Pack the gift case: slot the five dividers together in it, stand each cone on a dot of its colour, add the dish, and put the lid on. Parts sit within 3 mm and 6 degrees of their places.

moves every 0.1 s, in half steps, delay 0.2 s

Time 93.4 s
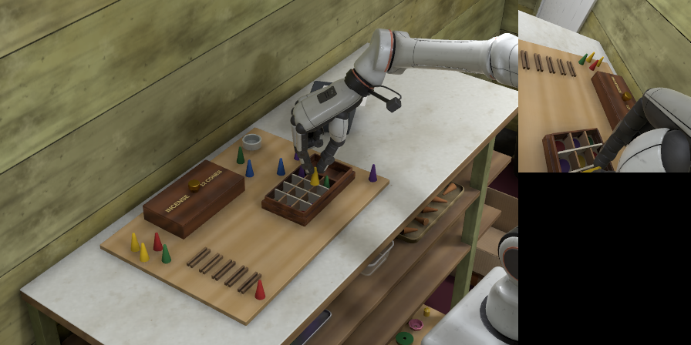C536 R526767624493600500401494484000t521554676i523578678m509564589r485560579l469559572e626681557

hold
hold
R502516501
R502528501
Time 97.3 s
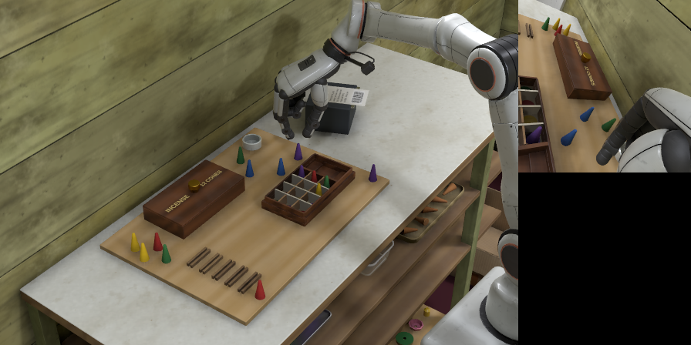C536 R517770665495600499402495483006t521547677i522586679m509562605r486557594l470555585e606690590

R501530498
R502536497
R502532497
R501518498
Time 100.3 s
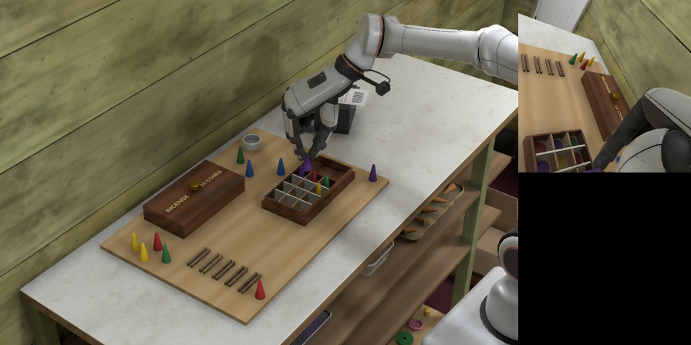C536 R521762624495600500401495485000t522553676i523577678m509564589r485560579l469559572e624681559

R503534480
R501522494
R500508500
hold
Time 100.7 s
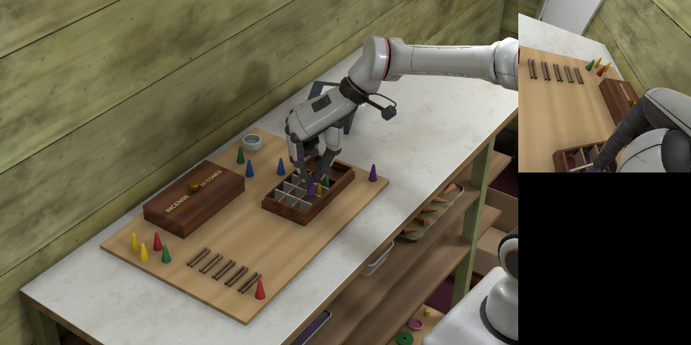C536 R522768617495600500401495484000t522553676i523577678m509564589r485560579l469559572e627681556

R502502501
R502504501
R502514501
R500528500
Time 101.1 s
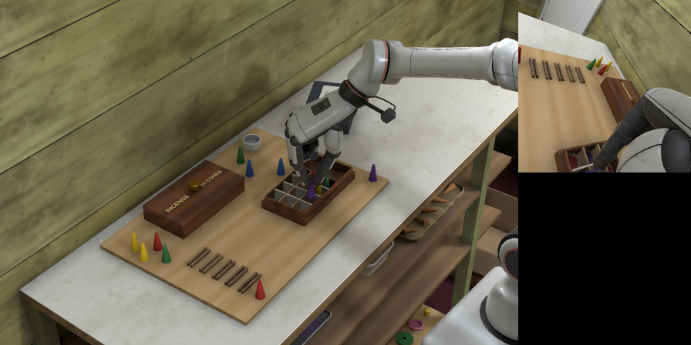C536 R522769617495600500401495484000t522553676i523577678m509564589r485560579l469559572e627681556

R501532498
R501528498
R502516501
R502506501
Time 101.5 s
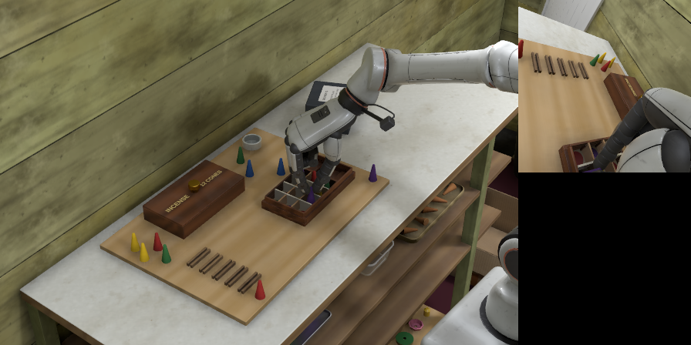C536 R521774617495600499401495484000t522553676i523577678m509564589r485560579l469559572e625681558

hold
hold
R501502498t502512496i502488496
R501504498t501504499i501496499
Rt500499500i500501500
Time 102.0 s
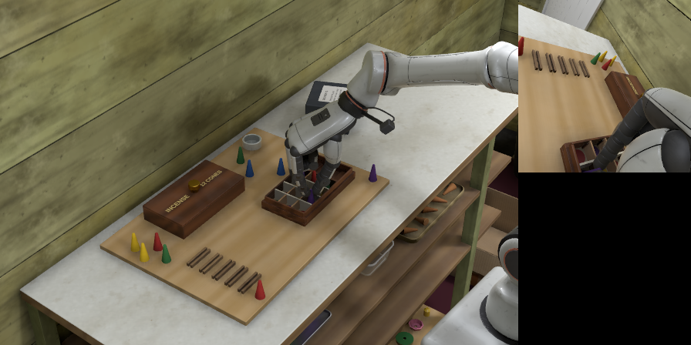C536 R521775617495600499401495484000t522553676i523577679m509564589r485560579l469559572e625681558

R502502501t500498500
Rt500498500i500501500
Rt500498500i500502500
Rt500495500i499507500m500499502r500499502l500499502
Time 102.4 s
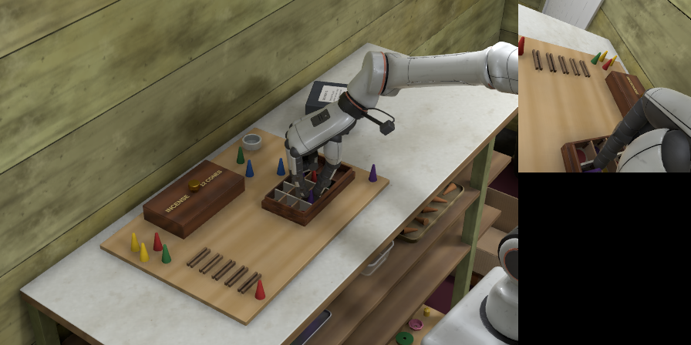C536 R522775617495600499401495484000t521551677i523578679m509564589r485560579l469559572e625681558

Ri499507499m500500503r501496504l500500504
Rt500498500m500498509r500498508l500499505
R500498500m500499506r500499506l501497508
R499484502i499502500m499499510r500500504
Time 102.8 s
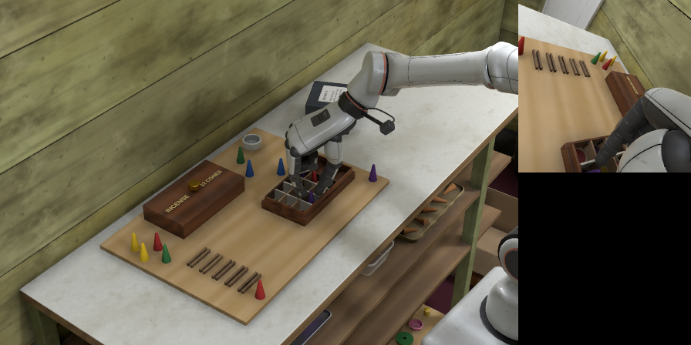C536 R521775617495600499401495484006t521547677i523585678m509562596r486557586l468558577e625681558

R496470507m499500507r500500503l501499503
R477466530500502500500m499500507r500500503l501500502
R455474557500504500500m500500503r500500503l501500502
R442488572498506499500r500500503
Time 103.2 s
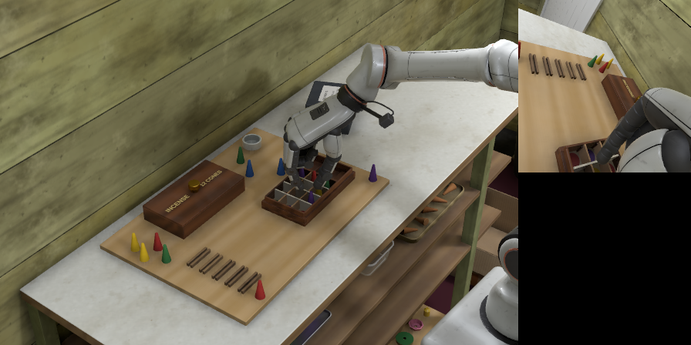C536 R519769620495600500401495485006t521547677i522587678m509562604r486557590l469556582e624681559

R436500578500508500500r500500503l500499502
R435508580502508501500
R436508581501506503500
R436508581501506503500l501500500
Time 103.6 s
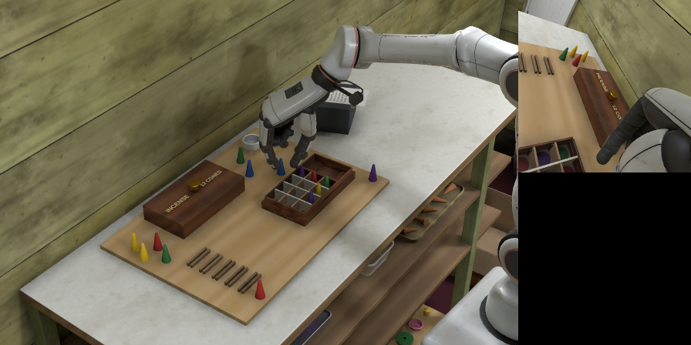C536 R505768637496600499401496490006t521547677i522587678m509562605r486557593l469555585e610684573

R435508580502506504500
R437508576503506502500i500499500m499500501
R444506569503506502500
R457504551502506504500
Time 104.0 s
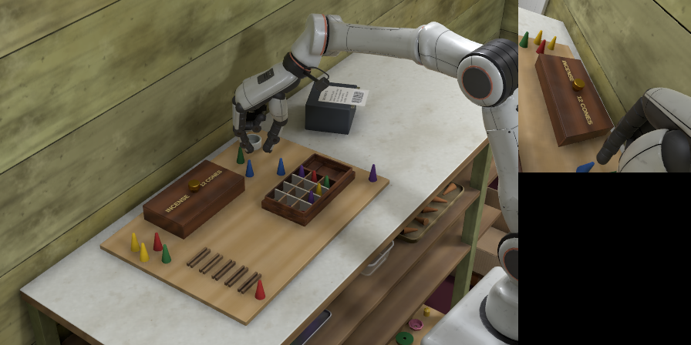C536 R489770656497600499400496494006t521547677i522587678m508561605r486557593l470555585e597692588

R471504536i501500500
R488502516
R498500503
hold
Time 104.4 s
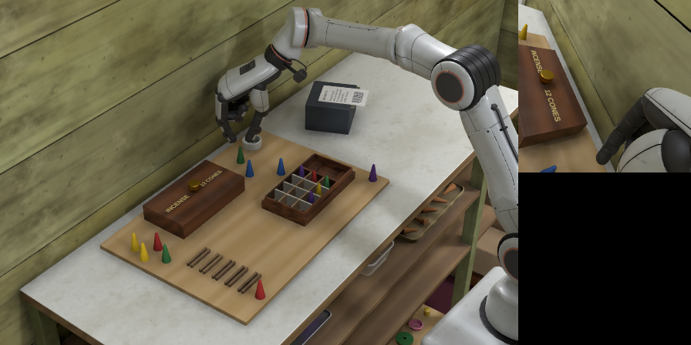C536 R484770663496600499400496496006t521547677i523586678m508562606r486557593l470555585e590698595

hold
R501516498
R501530498
R501536498
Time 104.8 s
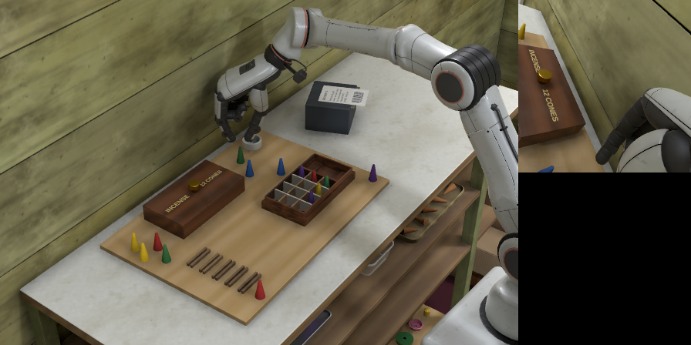C536 R484771663495600500400495496006t521547677i523586678m508562606r486557593l470555585e591698595

R501530498
R501518498
hold
hold
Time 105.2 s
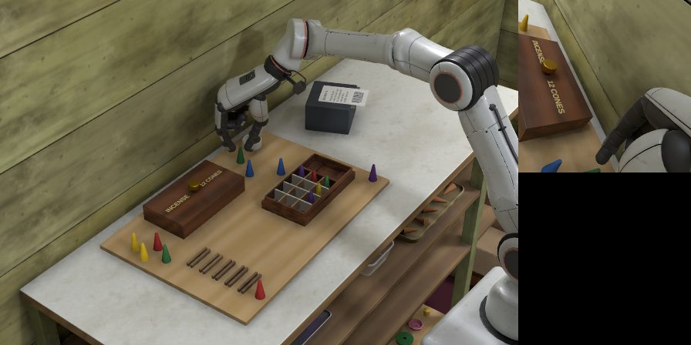C536 R483777662495600500400495496006t521547677i523586678m508562606r486557593l470555585e590698595

Rt500503500i500498500
R503502499t500505500i500496500
hold
Rt500504500i500496500
Rt500504500i500496500
Rt500504500i500496500
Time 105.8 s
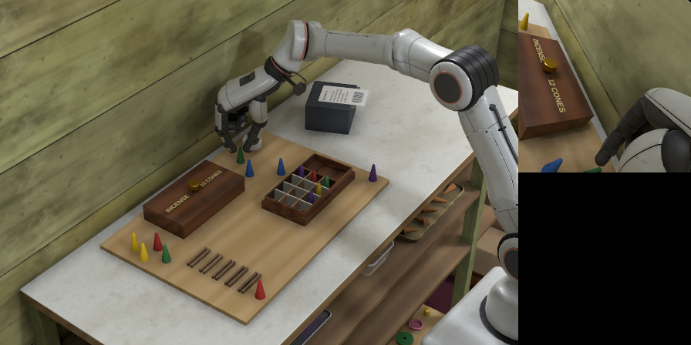C536 R484777663495600500400495496000t522552677i523582678m508562606r486557593l470555585e590698595

Rt500504500i500496500m501500500
Rt500503499i500497499m501500499
Rt501509496i501491496m501500496r500500497l500501497
R501500498t501515494i502485494m500499495r500500496l501500496
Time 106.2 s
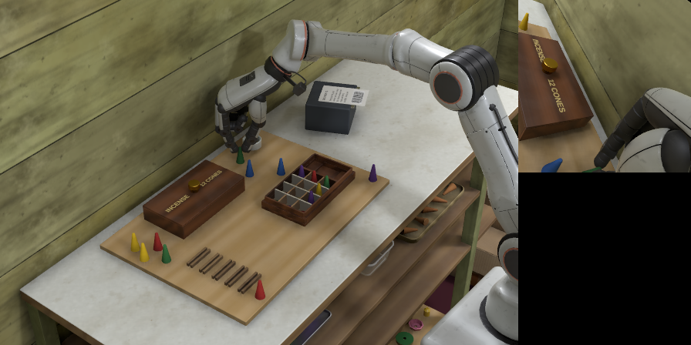C536 R484777663495600500400495496000t521554677i523580679m509562606r486557593l470555585e590698595

R505484496m500500495r500500496l501501496
R511464490m500500495r500500496l501501496
R532454471500498500500m500500495r500500496l501501496
R556456447500494500500m500500496r500501496
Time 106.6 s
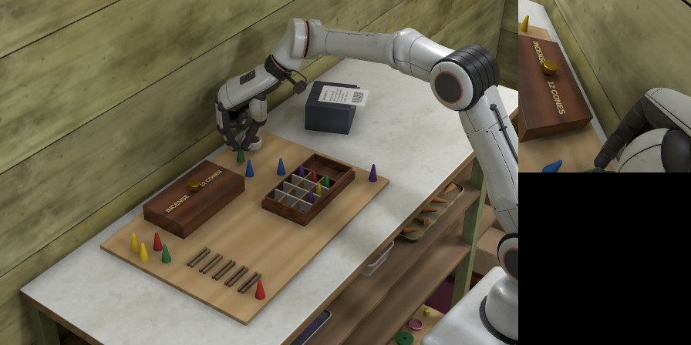C536 R485772661495600500400495496000t521555676i523578678m509562599r486557588l470557579e591697594

R573468435500492500500m500500496r500501496l500501497
R579484429500492500500m500500496r500501496l500500497
R581494425498492499500m500500496r499501496l500501497
R582496424497492498500m500500496l500501497
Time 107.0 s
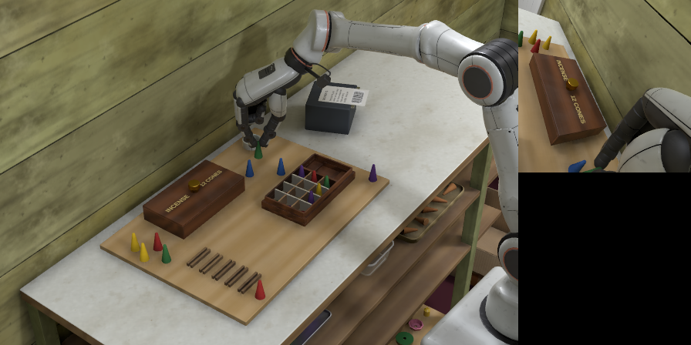C536 R498767649494600501401494492000t521555676i523578678m509562594r486558583l470557576e604687581

R581500425498492496500
R572504432499492497500m500501497r500502498l500501498
R556510447
R536516468497496498500
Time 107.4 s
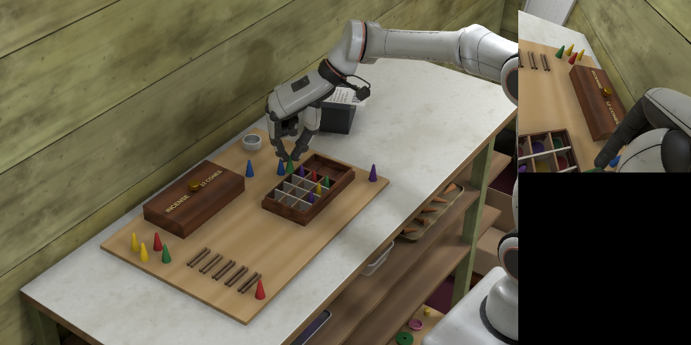C536 R515766633494600501401494486000t521555676i523578678m509562590r486559580l469559573e618682567

R518514485
hold
hold
hold
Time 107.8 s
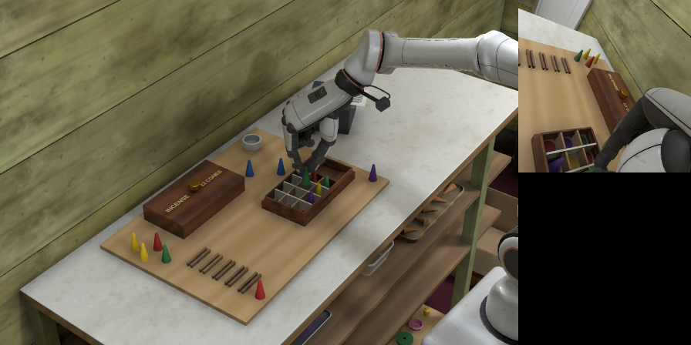C536 R520768629494600499401494485000t521555676i523578678m509563589r486560579l469559572e621682563

R500514500
R503528499
R503534499
R503526499
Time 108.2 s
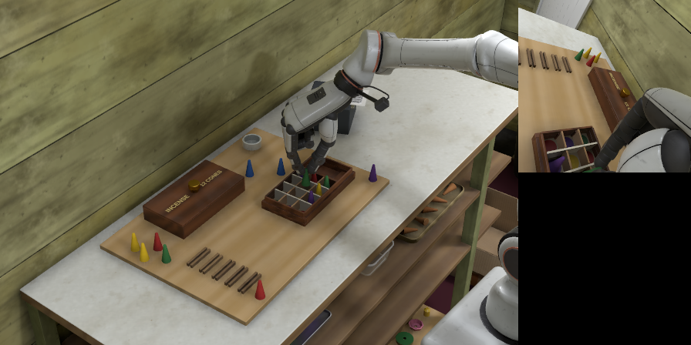C536 R520771629495600499401495485000t521555676i523578678m509563589r486560579l469559572e620682564

R503516499
hold
hold
hold
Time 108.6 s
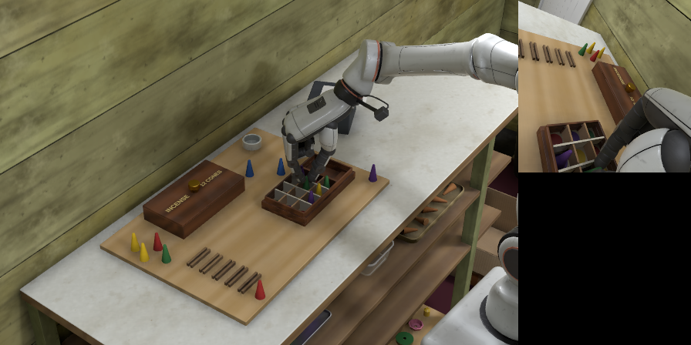C536 R520774629495600499401495485000t521555676i523578678m509563589r486560579l469559572e619682565

R501502498t501507498i501493498
Rt500501500i500499500
Rt500499500i500501500
R502502501t500498500i500501500
Ri500502499
Rt500498500i499503500
Rt500497500i499504500
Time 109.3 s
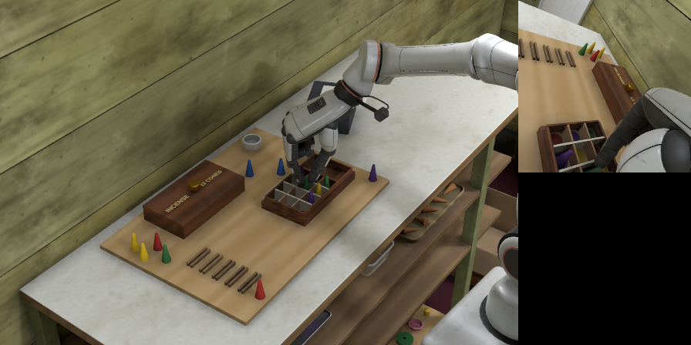C536 R520775629495600499401495485000t521553676i523580678m509563589r486560579l469559572e619682565

Rm500500503r500499502l500499502
Rt500499500i500501500m500500506r500499505l500498505
R501492498t501497500i500503500m500499506r500499505l501497508
R503478499m499499510r500498509l500499506
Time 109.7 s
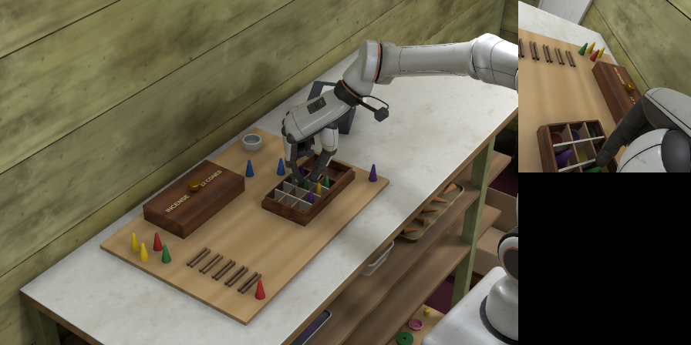C536 R520775629495600499401495485002t521550676i522584678m509563591r486559581l469558573e619682565

R517466506t500497500m499500506l501499503
R542466516m500501505r500499506l501500502
R565478524m500500503l501500502
R583496530m500499505r500500503l500500502
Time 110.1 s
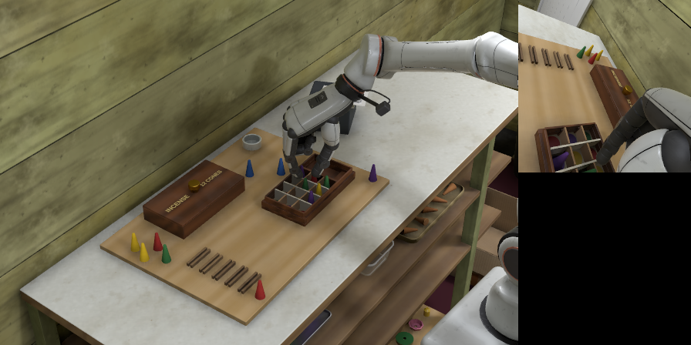C536 R523769630494600499401494485006t521547676i523587678m509562600r486557590l469556580e622681562

R589508531m500500503l500500503
R591512532499498497500m500500502
R589512531
R583512530l501499501
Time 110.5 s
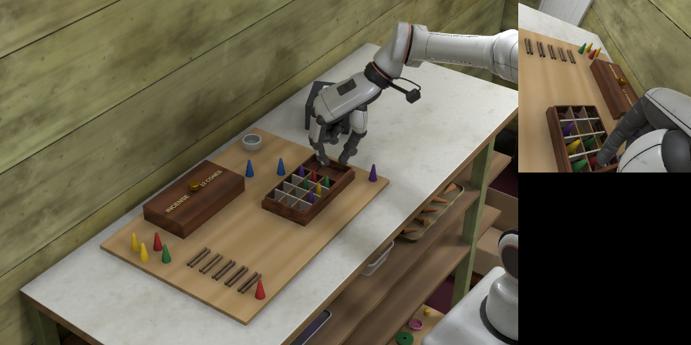C536 R540768636493600500401493485006t521547676i523587678m509562605r486557594l469556583e625681559

R564510523
R548508518
R525506509
R511506505
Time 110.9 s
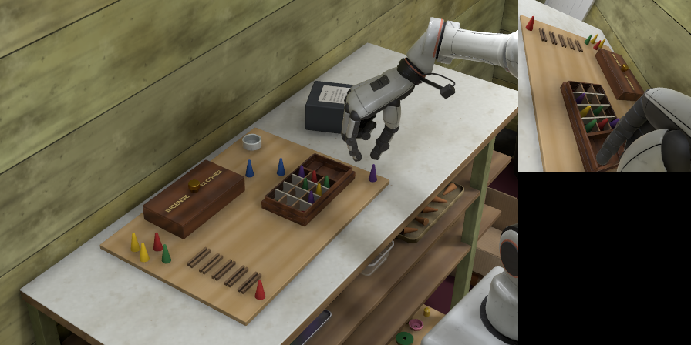C536 R556769642494600500401494484006t521547676i523587678m509562605r486557594l470555585e625681559

hold
hold
hold
hold
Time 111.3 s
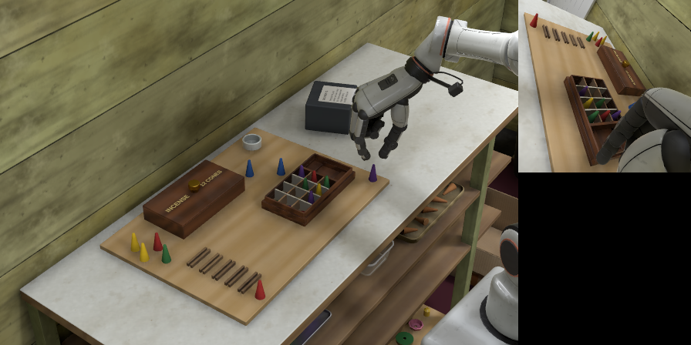C536 R558770643495600499401495484006t521547676i523587678m509562605r486557594l470555585e625681560

R500516500
R500530500
R500536500
R502530501
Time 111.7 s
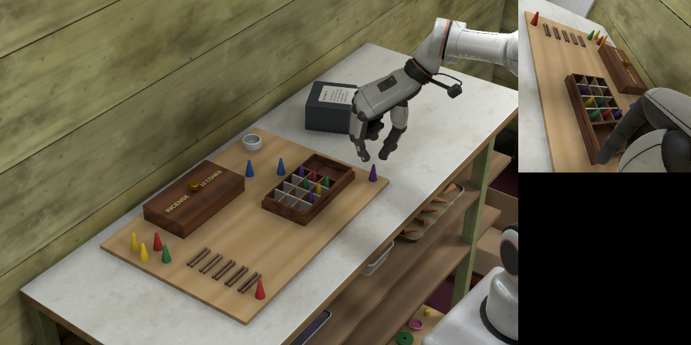C536 R558773643495600499401495484006t521547676i523587678m509562605r486557594l470555585e625681561

R503518499
hold
R500502500
R500502500500498500500
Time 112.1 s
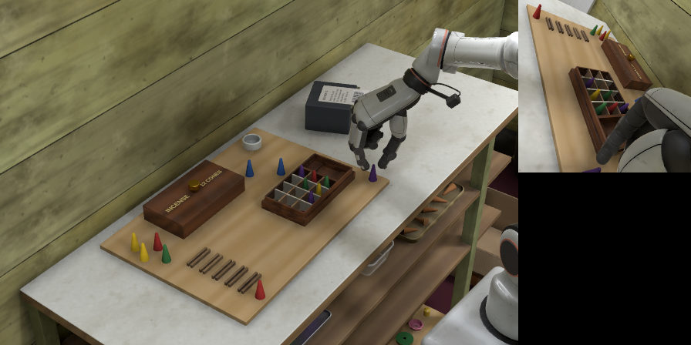C536 R559777643495600499401495484006t521547676i523587678m509562605r486557594l470555585e624681562

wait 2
Rt500502500i499499500
R501504498t500504500i500497500
Ri500496500
Rt500504500i500496500
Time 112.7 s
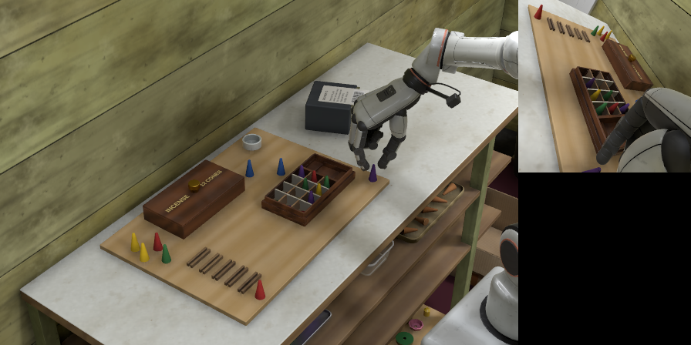C536 R558777643495600499402495483005t521548676i522586678m509562605r486557594l470555585e624681562

Rt500503500i500496500
Rt500503500i500496500
Rt500503500i501496500
Rt500504500i501496500
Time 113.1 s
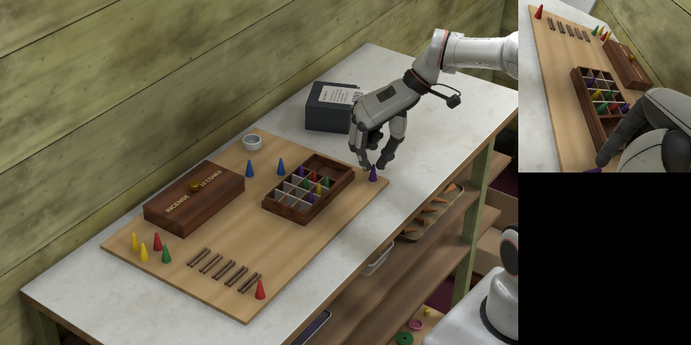C536 R558777643495600499402495483000t521552676i523581678m509562605r486557594l470555585e624681562

Rt500501499i500498499
R500500500t501507497i501492497m500500498r499501497l500501498
R498484499t501513495i502487495m500500495r500500496l501500496
R493464496t501515495i502486495r500500496l501501496
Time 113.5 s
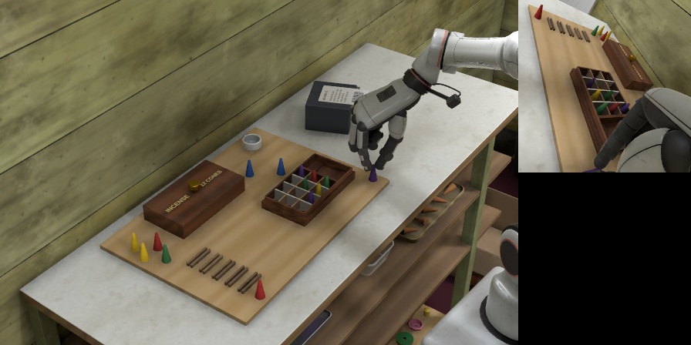C536 R558777643495600499402495483000t521553676i523578678m509562605r486557593l470555584e624681562

R474446484m500500495r500500496l501501496
R451440470m500500496r500500496l501501496
R429452459500502500500m500500496r500500496
R414472452t502514496m500500496r500501496l500501497
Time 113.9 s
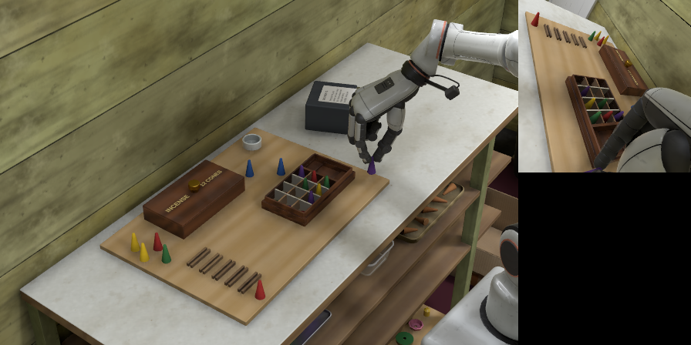C536 R554768641495600499402495483000t521555676i523578678m509562599r486557588l470557579e625681558

R408486448m500500496r499501496l500501497
R404490443m500500496r499501496l500501497
R405492444m500500496l500501497
R407498445m500501496r500502498
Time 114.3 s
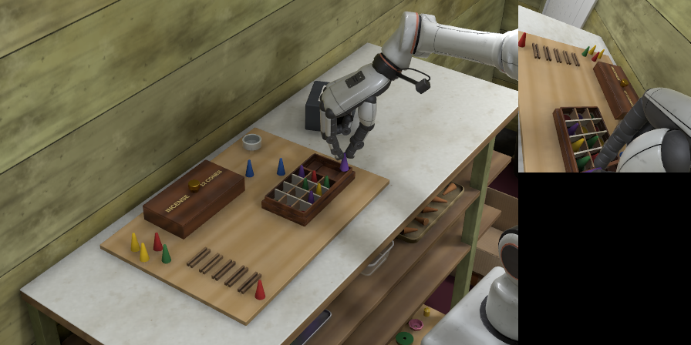C536 R535762630496600499401496484000t521555676i523578678m509562594r486558583l470558575e626681557

R412512448501502503500
R422526455
R450536471m500501499r499502498l500501499
R480538487
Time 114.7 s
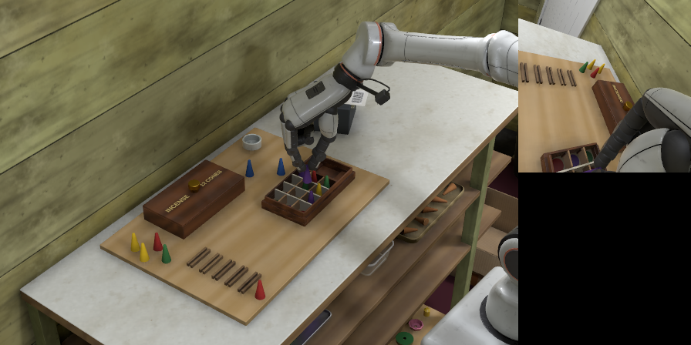C536 R515762618497600499401497485000t521555676i523578678m509563590r486559581l469559573e623681560

R496526495
hold
hold
R503502502
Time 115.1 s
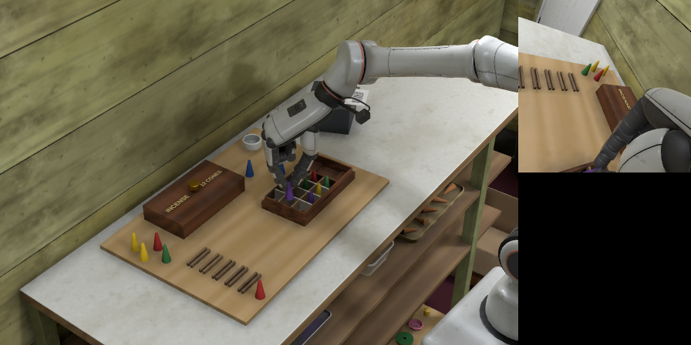C536 R510768615496600499401496485000t521555676i523578678m509564589r485561579l469560572e621681561

hold
hold
hold
R502504501
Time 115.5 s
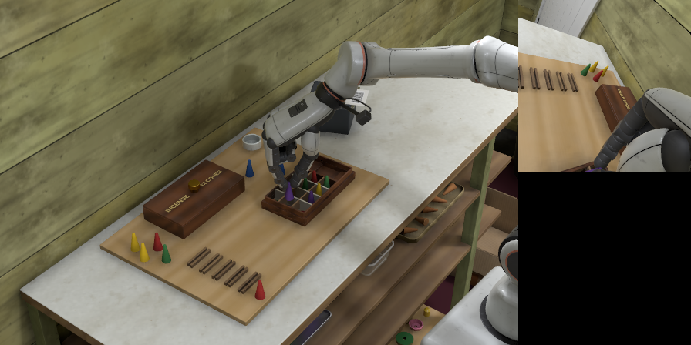C536 R510768615495600499401495485000t521555676i523578678m509564589r485561579l469560572e621681561

hold
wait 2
R503514499
R501528498
R501532498
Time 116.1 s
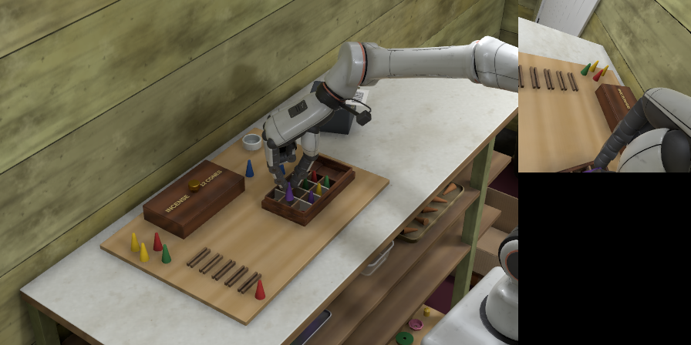C536 R510769615495600499401495485000t521555676i523578678m509564589r485561579l469560572e621681561

R501526498
R503516499
hold
hold
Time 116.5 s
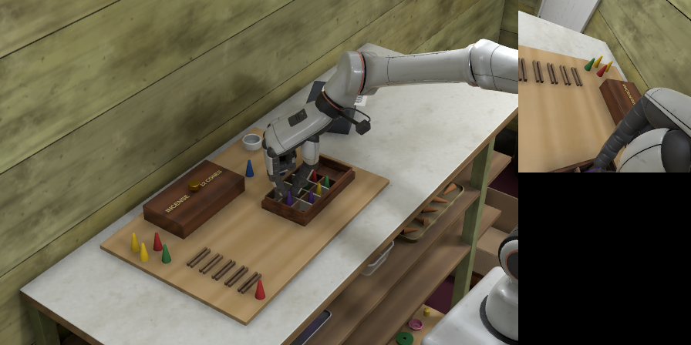C536 R510775615495600499401495485000t521555676i523578678m509564589r485561579l469560572e620682562

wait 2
Rt502510496i502490496
R500504500t501503499i501496499
Rt500499500i500501500
Rt500499500
Rt500498500i500502500
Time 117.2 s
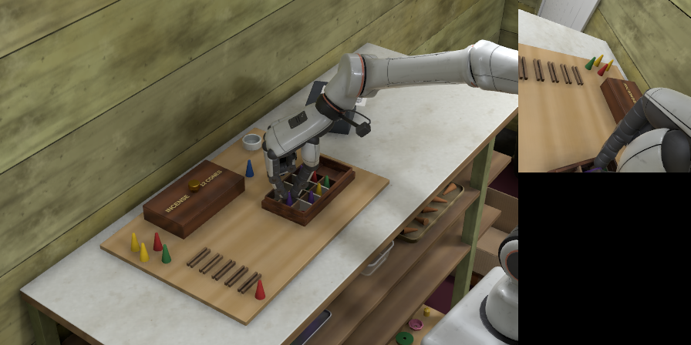C536 R510775615495600499401495485000t522554676i523579678m509564589r485561579l469560572e620682562

Rt500498500i499502500
Rt500497500i499504500
Rm500499502r500499502l500499502
R503498499t500498500i500503500m500501505r501496504
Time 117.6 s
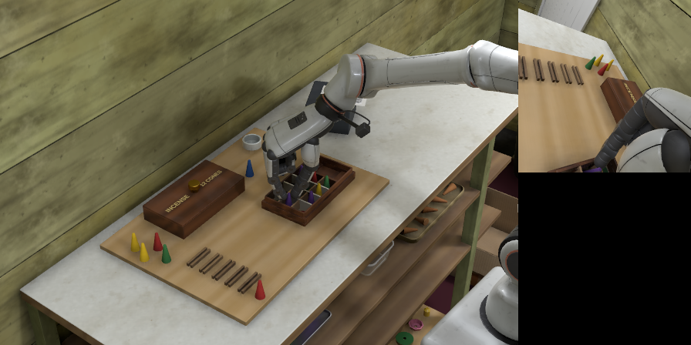C536 R510775615495600499401495485000t521551676i523581678m509564589r485561579l469560572e620682562

R501484498t500497500i499503500m500500507r500498509l500498506
R495466497m499498511r500499506l501497508
R471456487500498500500i499502500r500500504l501499505
R444456473500496500500i500501500m500500503r500500503l501500502
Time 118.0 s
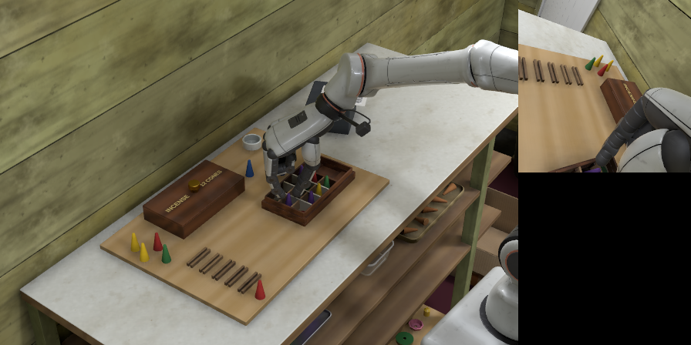C536 R509771615495600499401495485005t521548676i522585678m509563597r486558587l469557578e620681562

R423476462500496500500m500500503r500500503l501500502
R412496455500496500500m500500503r500500503
R406506454499494502500r500500503l500500502
R404508453501494503500m500500502r500500503l500500502
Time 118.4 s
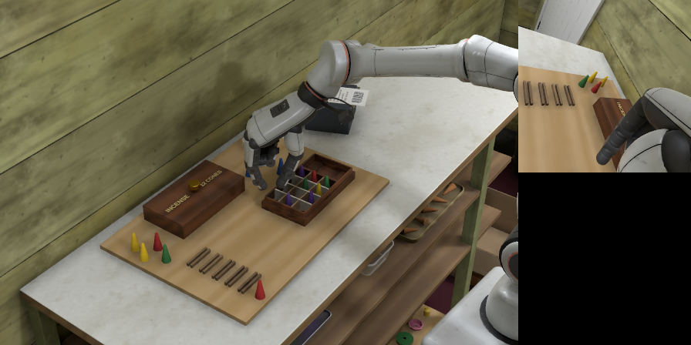C536 R496765609496600499402496482006t521547676i522586678m509562603r486557590l469557581e613682565

R404510453501494503500
R404510453500494504500l501499501
R406510454498496503500l501499501
R408510455498496503500
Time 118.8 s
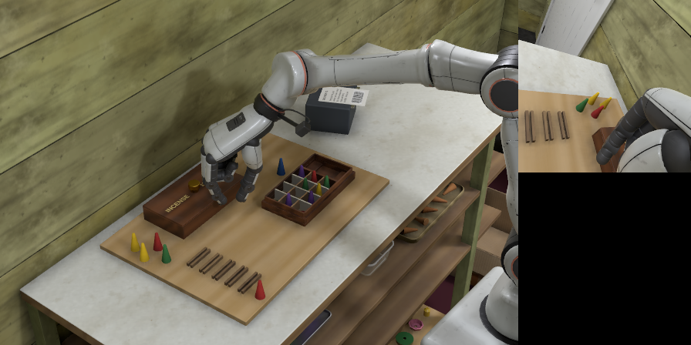C536 R472767597497600499403497477006t521547676i522586678m509562605r486557593l469556584e599686569

R406510454500494504500
R406510454
R411510457500496504500
R416508460500496504500
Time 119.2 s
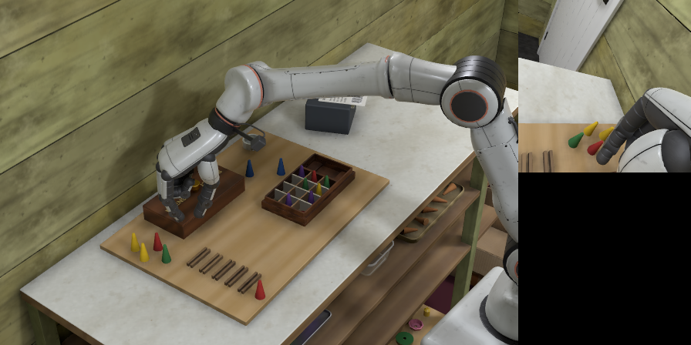C536 R451769587497600499404497474006t521547676i522586678m509562605r486557594l470555585e582694571

R438506471500496504500
R460504480
R482502491
hold
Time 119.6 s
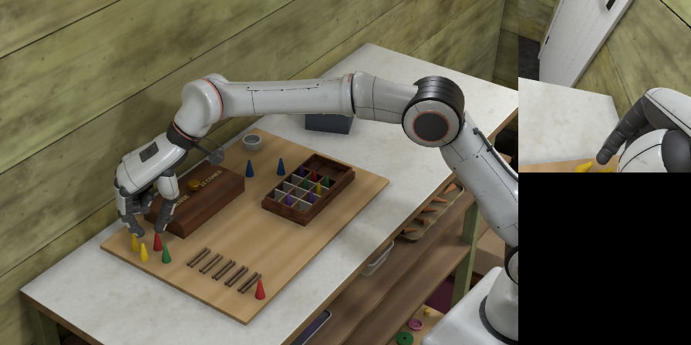C536 R438770580497600499404496471006t521547676i522586678m509562605r486557594l470555585e570703571

hold
hold
hold
hold
